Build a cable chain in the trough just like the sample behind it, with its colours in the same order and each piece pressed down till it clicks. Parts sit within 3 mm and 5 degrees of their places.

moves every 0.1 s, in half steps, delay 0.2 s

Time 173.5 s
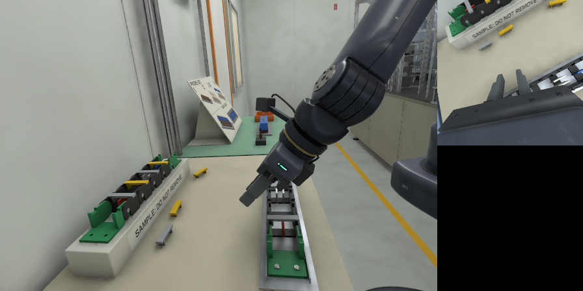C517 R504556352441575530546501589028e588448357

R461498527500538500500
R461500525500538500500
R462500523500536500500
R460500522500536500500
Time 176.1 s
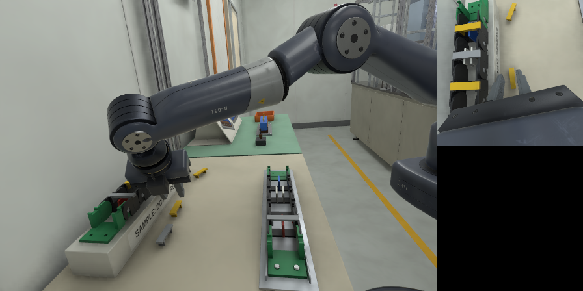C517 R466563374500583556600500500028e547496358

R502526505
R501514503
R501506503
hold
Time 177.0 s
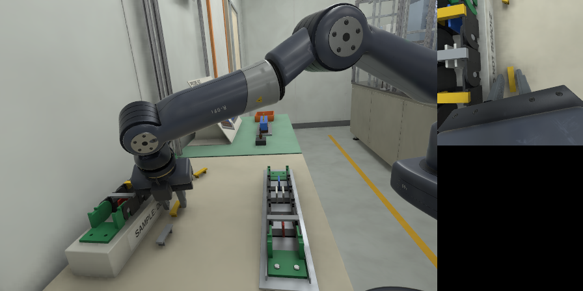C517 R466569376500588547600501499024e546495362

hold
hold
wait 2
R504472500501494498500
R510444498501486498500
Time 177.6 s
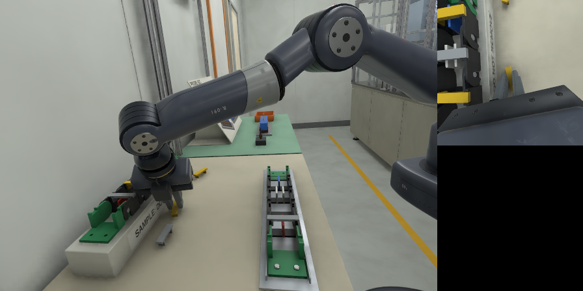C517 R466569376500588547600501499012e546495362

R524432495501474498500
R540442493502466494500
R550458491504464495500
R553472488504464495500
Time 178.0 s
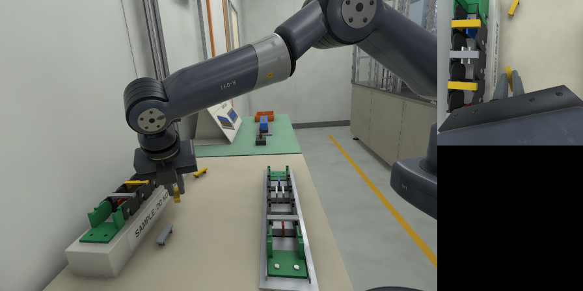C517 R470559375495588548599499514012e550485361

R556484487504462495500
R553492488502462494500
R553496488502462494500
R553496488502462494500
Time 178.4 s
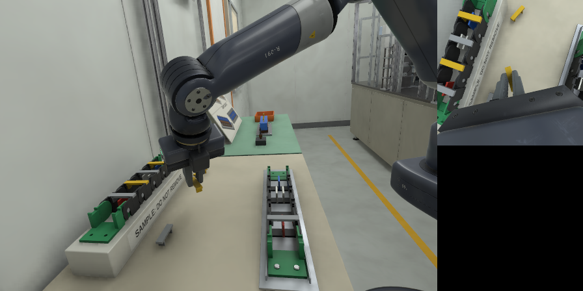C517 R481554371484586548591494540012e562468360

R551496487504462495500
R551498487504462495500
R551498487502462494500
R553498488502464494500
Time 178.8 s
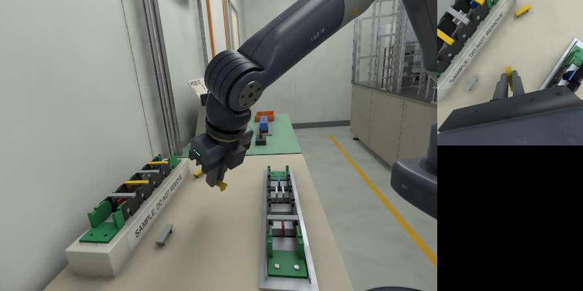C517 R492554368474586544576489565012e572458360

R553496488504464495500
R554498486504462495500
R557500483502462494500
R561500484502462494500
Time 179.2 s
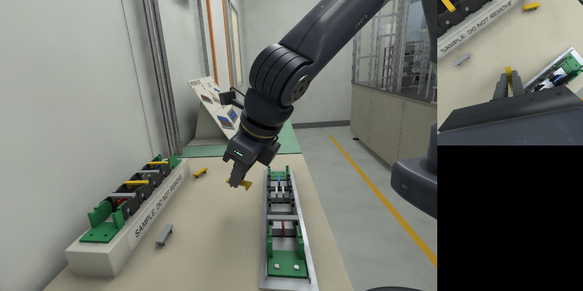C517 R503554365465585539554485583012e582450361

R561504484502466494500
R558508485502470494500
R543514490502478496500
R526518494501484498500
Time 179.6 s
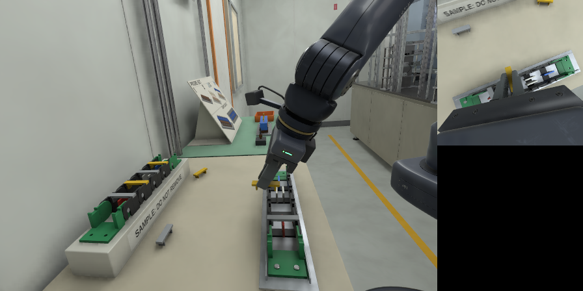C517 R516555361459586530529481594012e592444362

R514514497
hold
hold
R499500502500500500500
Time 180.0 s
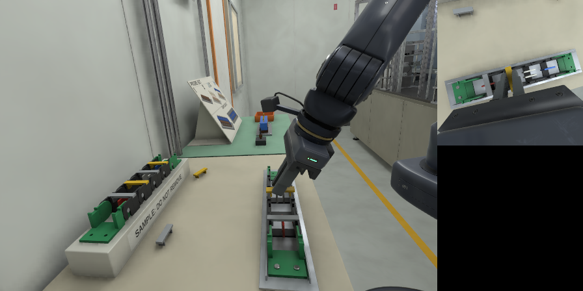C517 R521558359457586527520480596012e595443362

hold
hold
R502498501
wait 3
R504504502
R504506502499502502500
R502508501
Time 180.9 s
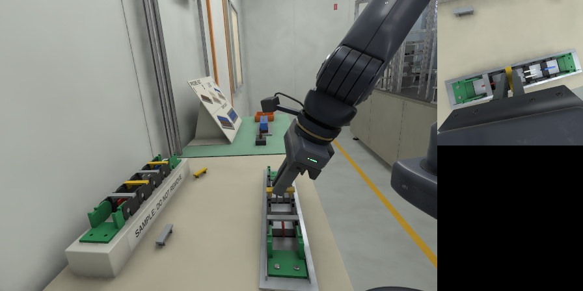C517 R521558359458586527520480596012e595443362

R502508501
R501510503
R501510503
hold
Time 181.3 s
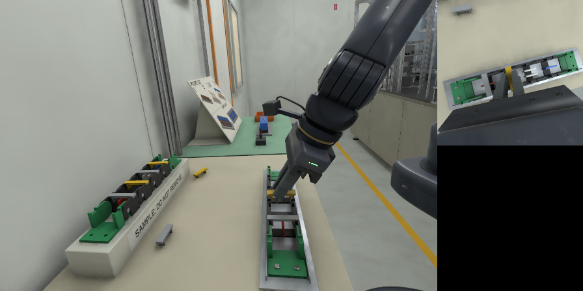C517 R521560359457586527521480596012e594444362

hold
hold
R502508501
R502514501
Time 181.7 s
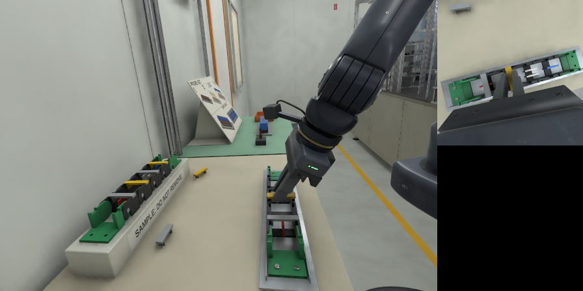C517 R521561359457586527520480596012e593444361

R502512496
R500504494498500499500
R502502496487500501500
R503502499472500504500
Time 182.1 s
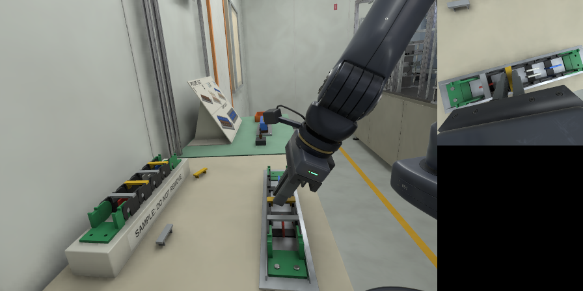C517 R521563358457586527521480596012e591445361

R502502501469500506500
R502502501476500505500
R502504501
R502508501496500500500
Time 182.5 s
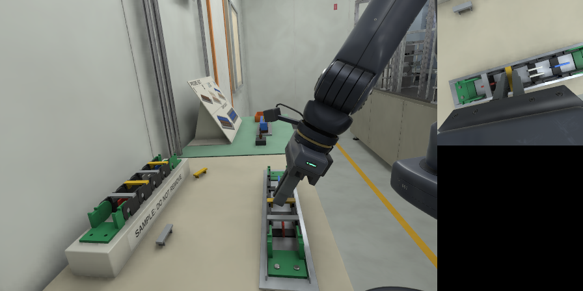C517 R521564359454588513521497598012e593444364

R502508501
R502510501
hold
hold
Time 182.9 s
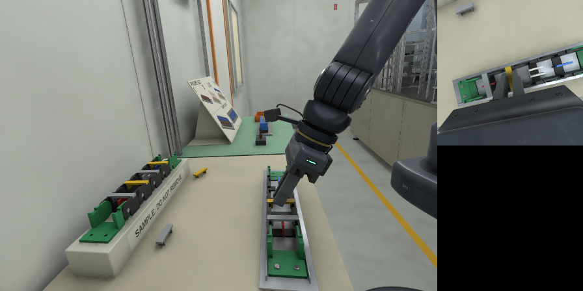C517 R521564359453588509521501598012e593444366

hold
R502512501
R502514501
hold
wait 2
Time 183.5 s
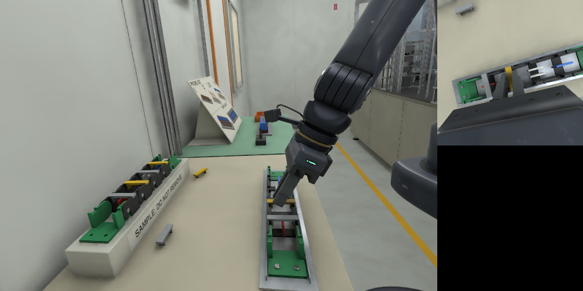C517 R521564359453588510521500598012e593444366

R502508501
R503504499499500497512
R503502499
R502500501
hold
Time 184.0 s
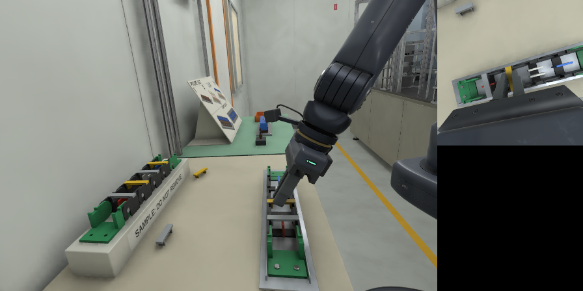C517 R521565359453588510521500598016e593444366

hold
hold
R500482500
R497464501499498502500
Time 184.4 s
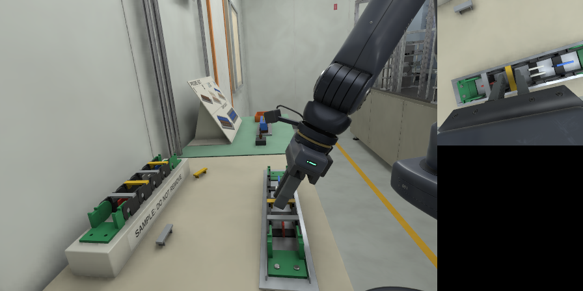C517 R521565359454588509521501598024e593444366

R483460499499492508500
R466468499500486515500
R452478495498480521500
R444484494496474524504
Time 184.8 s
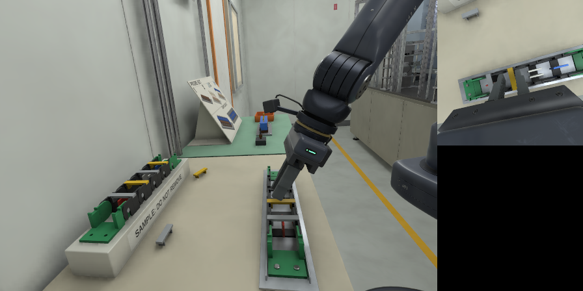C517 R519559358451587508518501598024e597442367

R444492494495472522500
R447494491494470519500
R449494492493468517500
R453494493493468517500
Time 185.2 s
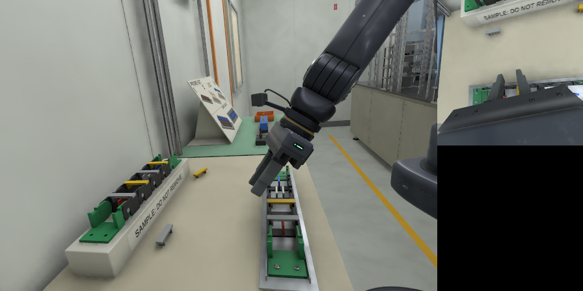C517 R508556357438578497500504600028e593443369

R456494492492468514500
R456494490491466511500
R460496492492466508500
R462498493492464508500
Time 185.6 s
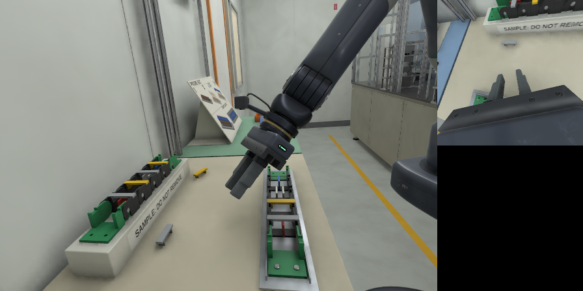C517 R498555355432570478476507597028e586446373

R464498492493464506500
R467498490494464504500
R469496491497464503500
R470498494498464504500
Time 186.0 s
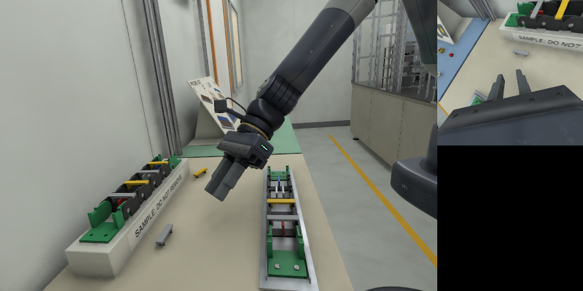C517 R489554353437565457451510586028e578451378

R470498494501464503500
R471500497504464502500
R472500495506466502500
R471500497508466501500
